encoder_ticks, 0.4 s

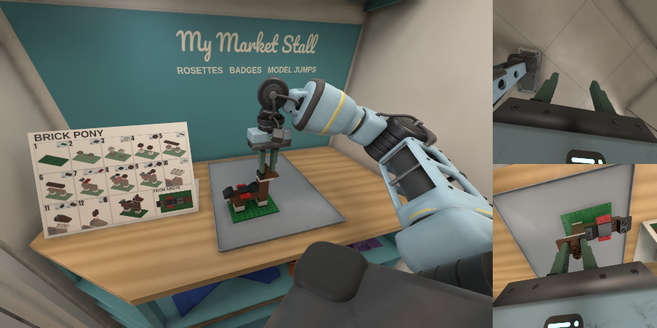R joints 137 72 -86 108 -78 107 66, 445 -401 1022, -1 1 -100, 47 88 0, 22. L joints 22 15 -69 26 -133 21 -156, -33 293 260, -32 0 -95, 1 100 0, 60. Torso joints 361. Base. Head -45 31. Camera 194 -64 1286, 61 -60 -52, -71 -71 0
3611,2865,1069,3276,1162,3270,2803,22,2302,2222,1264,2340,530,2290,273,60,361,0,0,2048,1537,2401

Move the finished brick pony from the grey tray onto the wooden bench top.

3618,2859,1073,3272,1165,3280,2822,22,2302,2222,1264,2339,531,2290,272,60,362,0,0,2048,1537,2401
